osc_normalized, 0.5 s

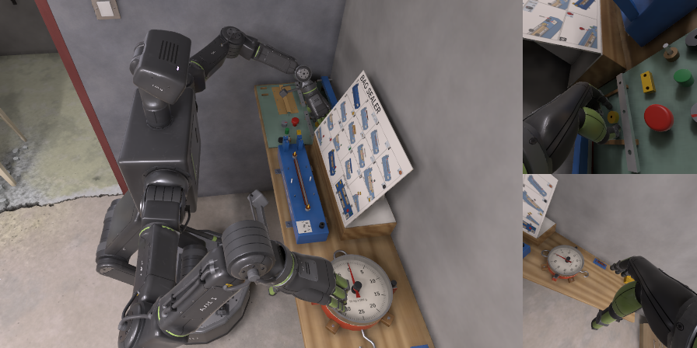R 342 -477 429, 0 0 -100, 100 0 0, 96, tips 15 -12 123, 21 106 124, 4 106 125, -13 107 122, -28 104 102. L 547 373 16, 23 11 -97, -42 91 0, 20, tips 15 -22 124, 15 -71 125, 6 -44 74, -10 -40 66, -21 -39 60. Base. Camera 232 -730 1095, 5 62 -79, 100 -5 3

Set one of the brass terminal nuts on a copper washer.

[0.000, 0.000, 0.000, 0.000, 0.000, 0.000, -1.00, 0.000, 0.000, 0.000, 0.000, 0.000, 0.000, 0.000, 0.000, 0.000, 0.000, 0.000, 0.000, 0.000, 0.000, 0.000, 0.000, 0.000, 0.000, 0.000, 0.000, 0.000, 0.78, -0.002, -0.046, 0.000, -0.001, 0.041, 0.000, 0.000, 0.000, 0.000, 0.000, 0.000, 0.000, 0.000, 0.000, 0.000, 0.000, 0.000, 0.000]
